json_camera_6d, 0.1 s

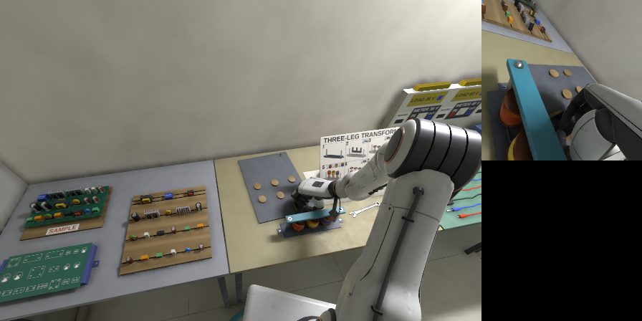R 281 209 971, 0 69 73, -74 -48 46, 0, tips 25 51 155, 26 78 157, 9 61 96, -14 58 86, -30 57 77. Base. Camera 859, 0 -68 -73
{"arm": {"position": [0.281, 0.209, 0.971], "rotation": [-0.667, 0.543, -0.510, -0.745, -0.485, 0.458], "gripper": 0.000, "thumb": [0.025, 0.051, 0.155], "index": [0.026, 0.078, 0.157], "middle": [0.009, 0.061, 0.096], "ring": [-0.014, 0.058, 0.086], "little": [-0.030, 0.057, 0.077]}, "base": [0.000, 0.000, 0.000]}

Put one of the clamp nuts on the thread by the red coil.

{"arm": {"position": [0.281, 0.209, 0.971], "rotation": [-0.667, 0.543, -0.510, -0.745, -0.485, 0.458], "gripper": 0.000, "thumb": [0.025, 0.057, 0.152], "index": [0.027, 0.072, 0.154], "middle": [0.009, 0.061, 0.093], "ring": [-0.014, 0.059, 0.083], "little": [-0.030, 0.058, 0.075]}, "base": [0.000, 0.000, 0.000]}
